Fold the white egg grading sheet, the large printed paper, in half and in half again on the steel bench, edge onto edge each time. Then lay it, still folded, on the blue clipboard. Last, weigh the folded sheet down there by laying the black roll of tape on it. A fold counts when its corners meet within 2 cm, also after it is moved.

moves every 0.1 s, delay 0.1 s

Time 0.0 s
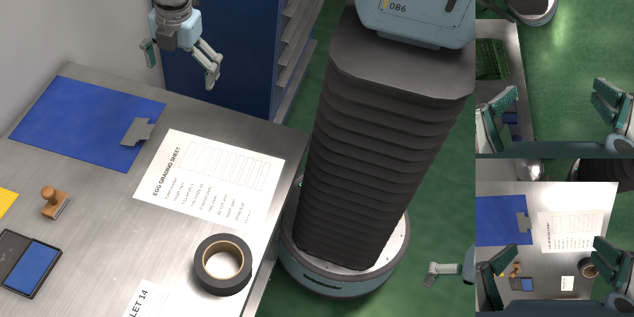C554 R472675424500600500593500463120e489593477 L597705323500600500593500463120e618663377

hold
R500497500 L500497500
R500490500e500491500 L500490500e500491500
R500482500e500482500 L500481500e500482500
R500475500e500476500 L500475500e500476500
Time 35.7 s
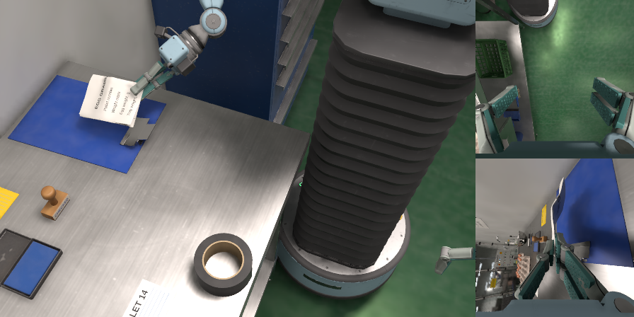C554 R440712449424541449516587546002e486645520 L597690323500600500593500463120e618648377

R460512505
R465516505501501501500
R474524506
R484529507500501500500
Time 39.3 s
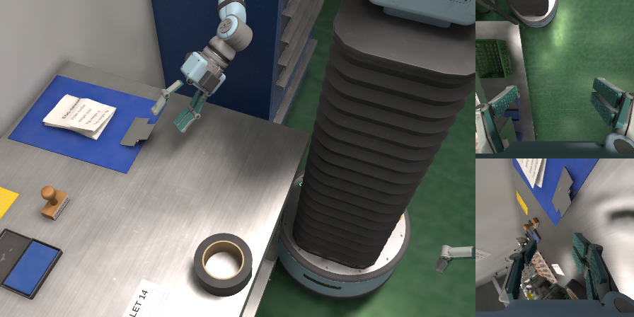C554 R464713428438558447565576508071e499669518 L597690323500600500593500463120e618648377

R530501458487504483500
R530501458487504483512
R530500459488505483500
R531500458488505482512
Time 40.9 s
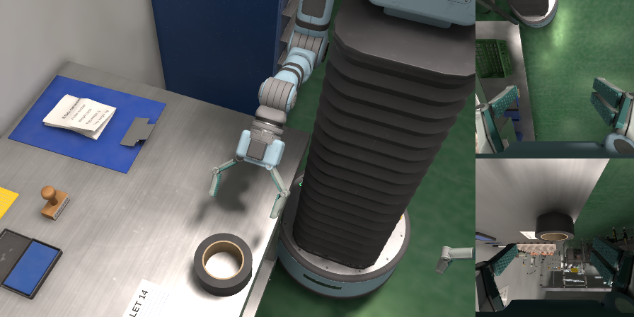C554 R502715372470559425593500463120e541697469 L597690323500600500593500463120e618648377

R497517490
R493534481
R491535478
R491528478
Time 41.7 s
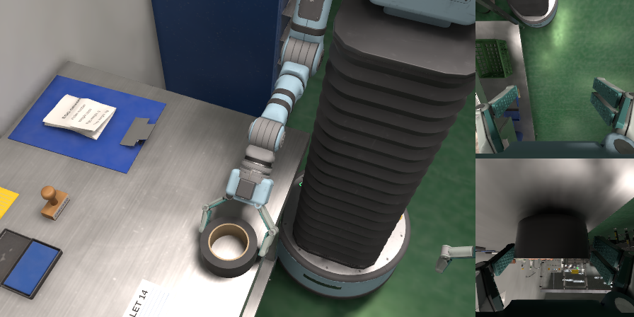C554 R497731358470559425593500463120e536694457 L597690323500600500593500463120e618648377

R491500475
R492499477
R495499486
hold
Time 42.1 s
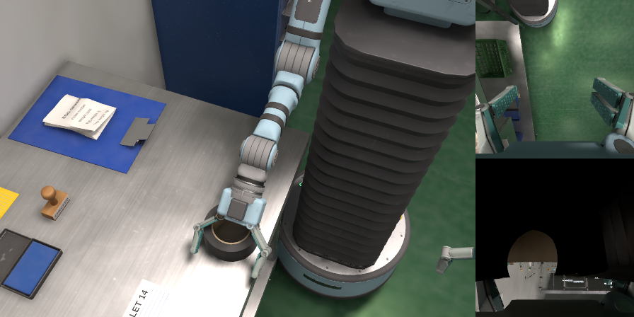C554 R493731348470559425593500463120e532688446 L597690323500600500593500463120e618648377

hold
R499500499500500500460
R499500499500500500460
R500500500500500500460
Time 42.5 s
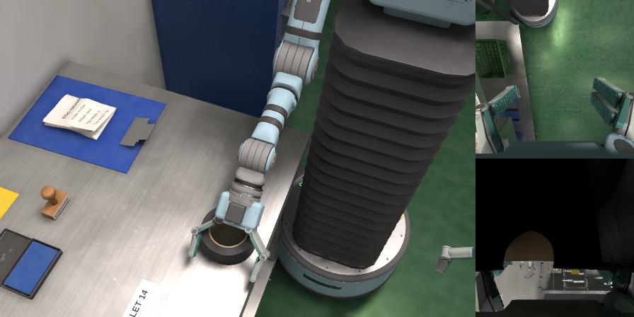C554 R492731347470559425593500463118e531687445 L597690323500600500593500463120e618648377

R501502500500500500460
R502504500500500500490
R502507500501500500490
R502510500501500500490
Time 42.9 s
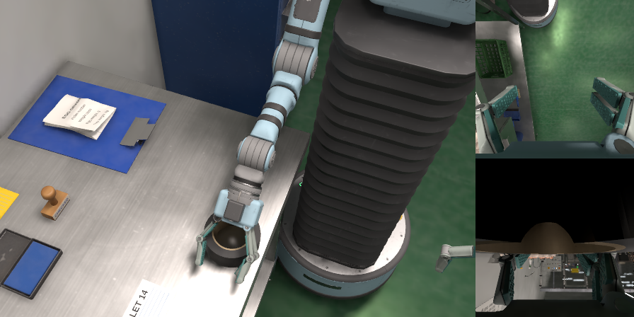C554 R492729347470558424593500463078e531687445 L597689324500600500593500463120e618648377

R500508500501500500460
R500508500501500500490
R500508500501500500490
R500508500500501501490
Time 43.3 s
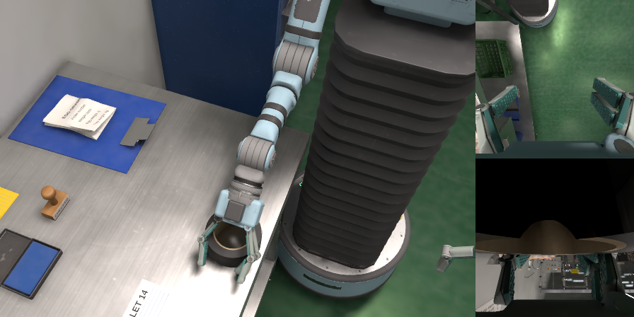C554 R492729347471559424593499464079e531687445 L597690323500600500593500463120e618648377

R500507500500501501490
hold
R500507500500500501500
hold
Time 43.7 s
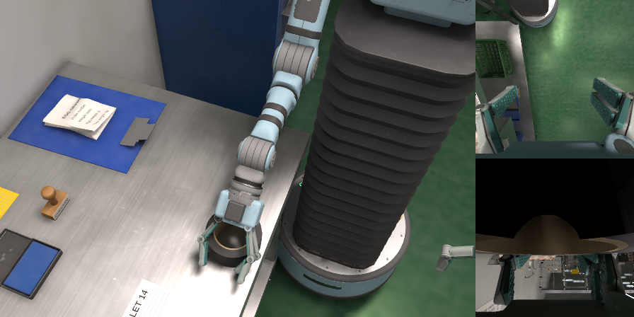C554 R492729347471559425593499463078e531687445 L597689323500600500593500463120e618648377

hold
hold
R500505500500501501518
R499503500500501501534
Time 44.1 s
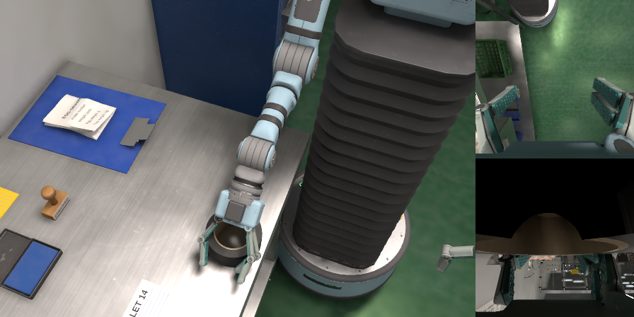C554 R493729347471559425593499464078e531687445 L597689323500600500593500463120e618648377

R499500500500500501500
R500492500
R502481505
R504475511
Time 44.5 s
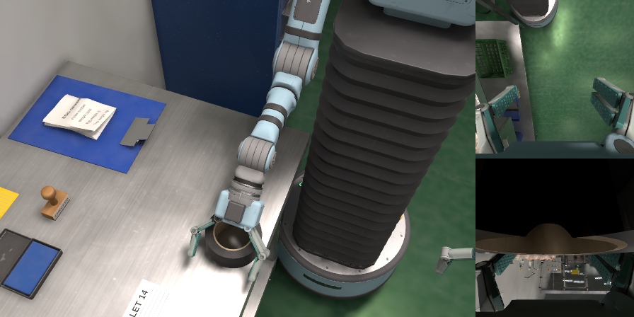C554 R492728346470559425593500463119e531688446 L597690323500600500593500463120e618648377

R508479520
R512487530
R514494536
R514498539
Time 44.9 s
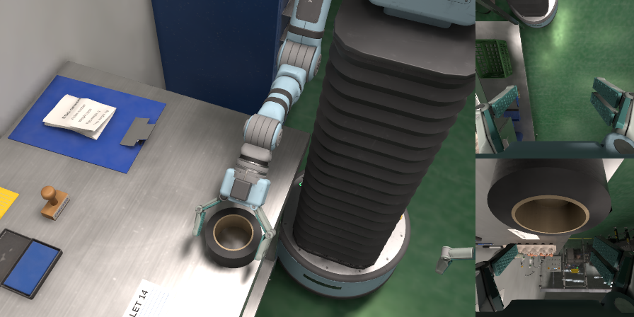C554 R496720355470559425593500463120e535692454 L597690323500600500593500463120e618648377

R514499540
R515499541
R515499541
R515498538500501500500
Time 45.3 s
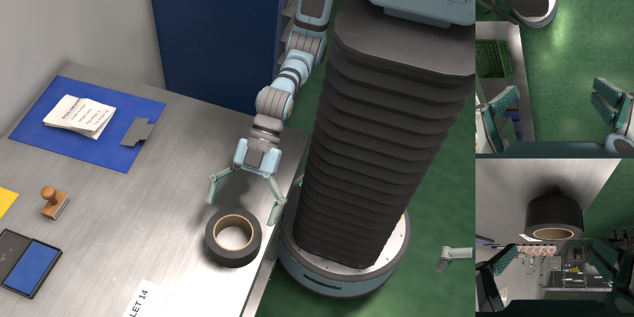C554 R502719372470559425593500463120e541697471 L597690323500600500593500463120e618647377

R509499523
R503501507
hold
hold
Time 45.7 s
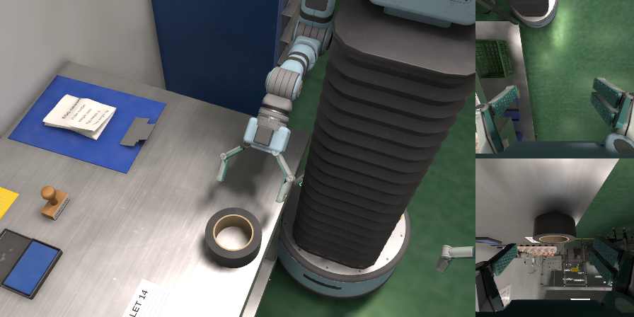C554 R506718383470558425593500463120e545698481 L597690323500600500593500463120e618648377

hold
R500499501
R498508496
R494524485
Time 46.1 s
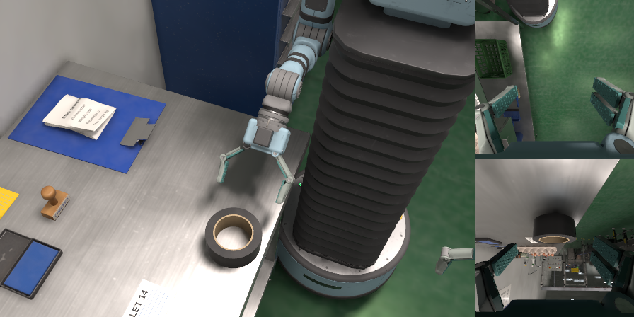C554 R506718383470559425593500463120e545698481 L597690323500600500593500463120e618648377

R490530477
R490524476
R490515476
R491508477
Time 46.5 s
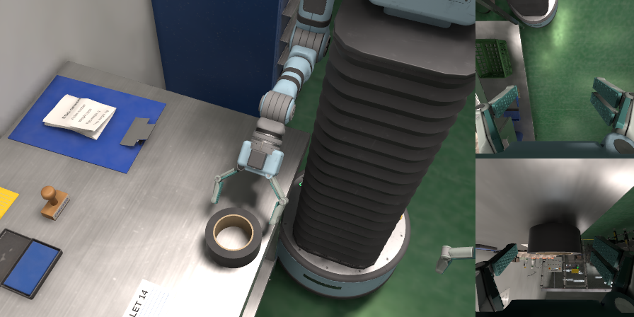C554 R502729374470559425593500463120e542698473 L597690323500600500593500463120e618648377

R491503478
R491501477
R493500482
hold
